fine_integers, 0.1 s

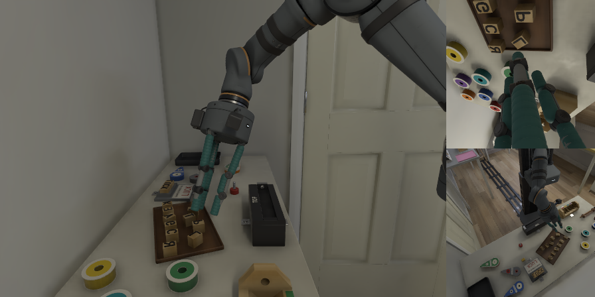R 613 -121 91, 21 41 -88, -40 -79 -47, 31. Base. Camera 459 311 320, 24 -94 -25, -97 -24 -4
61277,-12107,9148,-25941,6173,-1584,3056,0,0,0

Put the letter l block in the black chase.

61415,-12145,8916,-25946,6156,-1625,3058,-7,-3,-2
